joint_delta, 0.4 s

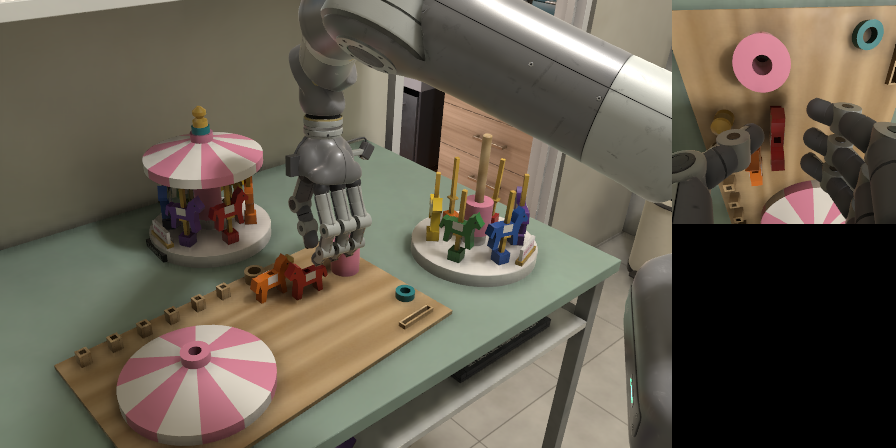R joints -9 64 -59 88 36 86 122, 589 -250 96, -5 15 -99, -84 53 12, 37, tips 0 -31 176, 30 29 178, 0 29 178, -30 29 178. Torso joints 830. Base. Camera 273 569 635, 29 -82 -50, -94 -34 1

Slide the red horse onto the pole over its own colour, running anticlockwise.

R495516508496519487509495t500503500i500498499m500498499r500498500
